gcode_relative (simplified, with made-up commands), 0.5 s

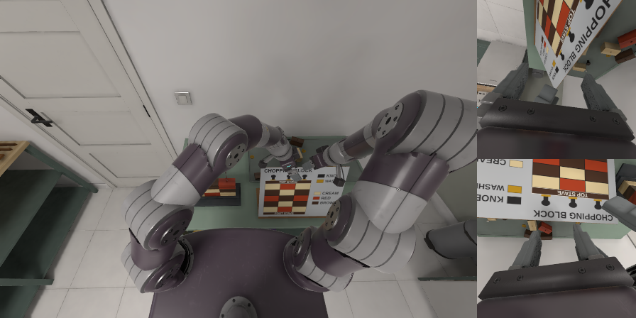R 404 -305 357, 35 11 -93, -31 95 0, 56. L 398 -231 346, 5 -53 -85, 100 9 0, 94. Base. Head 0 54. Camera 15 -2 943, 58 0 -81, 0 -100 0

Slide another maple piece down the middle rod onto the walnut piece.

T1 G91 G1 X-2.8 Y3.1 Z1.0 A-0.1 B-0.1 C0.0 S56.4
T2 G91 G1 X-2.1 Y3.1 Z1.3 A-0.1 B-0.1 C0.0 S93.6
M100 (base) 14.9 -22.4 0.0
